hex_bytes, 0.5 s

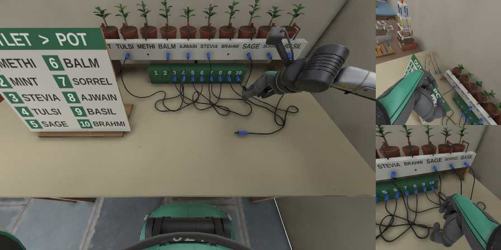R 201 309 349, -48 85 21, 59 14 79, 15, tips 17 26 106, 17 68 107, 7 43 74, -10 40 66, -21 39 59. L -285 -5 308, 48 65 59, 87 -28 -40, 14, tips 17 -26 106, 17 -68 108, 6 -43 74, -10 -40 66, -21 -39 59. Base. Head 0 43. Camera 409, 0 82 57, 100 0 0

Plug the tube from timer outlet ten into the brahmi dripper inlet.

6746C68689747D33D2D84800800800800800800800800800800800800800800800800800800800800800D83800800800800800800800800800800800800800800800800800800800800
